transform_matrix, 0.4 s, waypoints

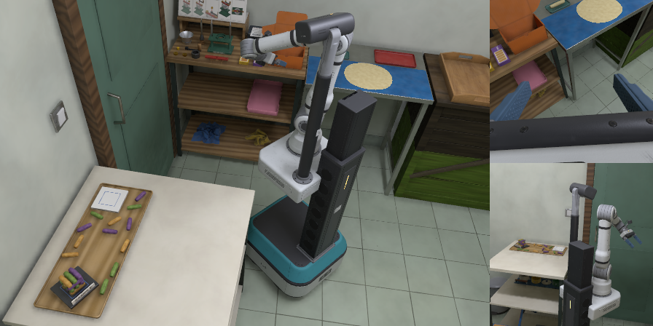R 351 -45 1162, 12 -82 -56, -99 -14 0, 110. Base. Camera -820 1195 2180, 51 -48 -71, -65 -76 5
matrix: 0.082 -0.990 0.116 0.351 -0.558 -0.142 -0.817 -0.045 0.826 0.002 -0.564 1.162; gripper: 0.110
base: 0.000 0.000 0.000

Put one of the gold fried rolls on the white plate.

matrix: 0.083 -0.990 0.117 0.353 -0.557 -0.143 -0.818 -0.043 0.826 0.003 -0.563 1.162
base: 0.105 0.010 0.166
